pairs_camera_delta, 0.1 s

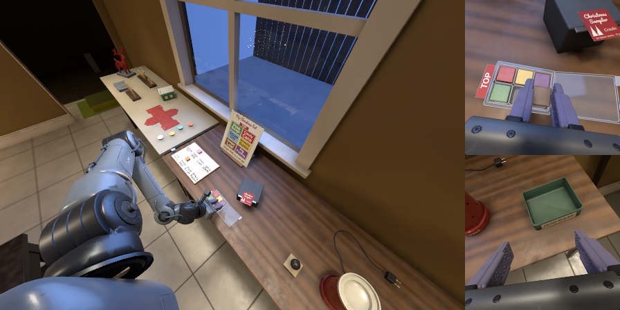R 387 686 344, 61 18 77, 50 67 -55, 94. L -76 255 803, 53 9 84, 65 59 -48, 28. Base. Head 59 51. Camera 838, 0 -64 -77

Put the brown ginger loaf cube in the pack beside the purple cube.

R: position x=+0 y=+0 z=+0 | L: position x=+0 y=+5 z=+6 grip=-3 | base forward=+0 left=+0 turn_left=+0.0
